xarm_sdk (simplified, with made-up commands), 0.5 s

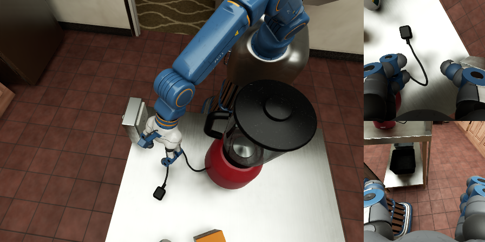R 444 -67 193, 0 89 -45, 100 -2 -4, 115, tips 0 -72 116, 15 70 117, -15 70 117. L 336 732 170, 12 38 -92, 93 -37 -3, 47, tips 0 35 116, 15 -34 117, -15 -34 117. Camera 231 902 725, 10 -45 -89, -97 -26 2
right.set_servo_cartesian([443.8, -66.6, 193.2, -174.7, -63.2, 84.1])
right.set_gripper_position(850)
right.move_thumb(0.0, -71.6, 115.8)
right.move_index(15.3, 70.4, 117.4)
right.move_middle(-15.3, 70.4, 117.4)
left.set_servo_cartesian([335.8, 731.8, 170.0, -178.1, -23.2, 67.7])
left.set_gripper_position(345)
left.move_thumb(0.0, 35.2, 115.7)
left.move_index(15.2, -34.0, 117.4)
left.move_middle(-15.2, -34.0, 117.4)

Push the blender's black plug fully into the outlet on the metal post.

right.set_servo_cartesian([443.7, -66.5, 193.1, -174.7, -63.2, 84.1])
left.set_servo_cartesian([318.9, 808.4, 133.8, -170.6, -24.0, 73.8])
left.set_gripper_position(370)
left.move_thumb(0.0, 37.2, 116.5)
left.move_index(15.2, -35.6, 118.1)
left.move_middle(-15.2, -35.6, 118.1)
